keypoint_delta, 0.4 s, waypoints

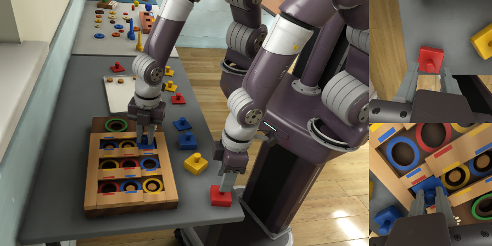R -51 540 628, 0 100 -1, -99 0 15, 20. L 165 526 478, 0 100 0, -1 0 100, 40. Base. Camera 603, 7 60 80, 99 -12 0

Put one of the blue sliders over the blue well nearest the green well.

R465500493490501501509501498 L500500500 B500500500
